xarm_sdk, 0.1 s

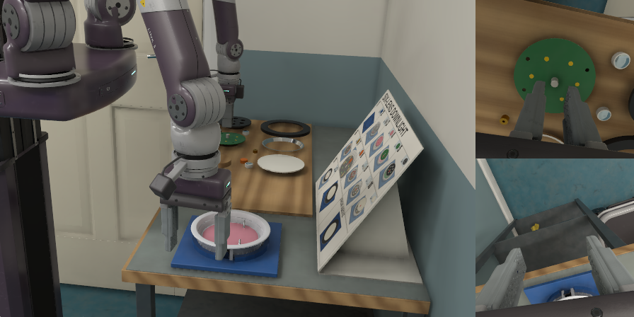R 397 -429 138, 1 0 -100, -99 15 -1, 70. L 337 412 76, 0 0 -100, 0 100 0, 24. Base. Camera 527 -1125 553, -9 93 -36, 99 11 4
right.set_servo_cartesian([397.3, -428.5, 137.7, -179.7, 0.0, -98.5])
right.set_gripper_position(633)
left.set_servo_cartesian([336.6, 412.4, 76.5, 180.0, 0.3, 179.7])
left.set_gripper_position(215)
base.move(0.0, 0.0, 0.0)

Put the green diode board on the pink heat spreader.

right.set_servo_cartesian([397.1, -428.3, 137.7, -179.7, 0.1, -98.5])
left.set_servo_cartesian([336.8, 413.2, 72.2, 179.9, 0.3, 179.6])
